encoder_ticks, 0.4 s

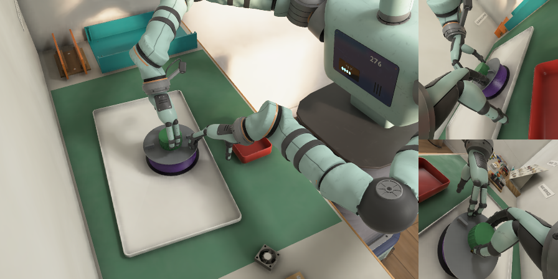R joints 93 69 -80 93 137 -60 -28, 562 -174 80, 0 -1 -100, 24 97 -1, 49, tips 12 8 104, 18 69 105, 4 70 105. L joints 90 35 -79 111 49 -62 83, 492 -100 50, 19 -19 -96, -65 71 -27, 80, tips 13 7 104, 18 -86 105, 3 -86 105. Torso joints 158. Base. Camera 823 448 761, -35 -59 -72, -85 53 -2
3103,2838,1132,3102,3604,1370,1729,49,12,8,104,18,69,105,4,70,105,3077,2450,1145,3306,2608,1340,2990,80,13,7,104,18,-86,105,3,-86,105,158,0,0,2048

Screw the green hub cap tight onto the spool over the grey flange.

3265,2875,910,3298,3033,1558,2614,35,14,18,104,17,64,105,4,66,105,3078,2444,1136,3291,2624,1348,2979,65,13,7,104,18,-86,105,4,-76,107,159,0,0,2048
